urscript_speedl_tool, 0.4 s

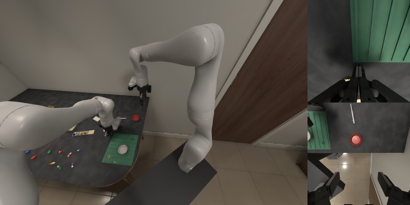R -70 497 529, 0 100 0, 11 0 99, 85. L -320 683 379, -19 98 2, -10 0 -99, 0. Camera 709, 0 70 71, 100 0 0

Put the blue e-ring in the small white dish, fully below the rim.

speedl(in_tool([0.000, 0.000, 0.000, 0.00, 0.00, 0.00]), a=5) # right
rq_move(1) # right
speedl(in_tool([0.000, 0.000, -0.007, 0.00, -0.01, -0.01]), a=5) # left
rq_move(255) # left
